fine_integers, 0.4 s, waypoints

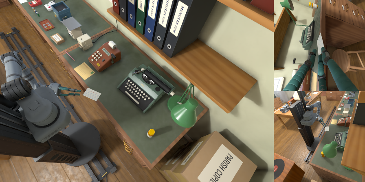R 282 154 26, 74 -63 -24, -64 -55 -53, 22. Base. Camera 242 -512 1057, 34 32 -88, 75 -66 5
28216,15383,2579,19328,-14479,18904,2173,0,0,0

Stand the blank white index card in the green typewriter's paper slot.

27873,15054,-283,18041,-12316,21235,2171,0,-1,0
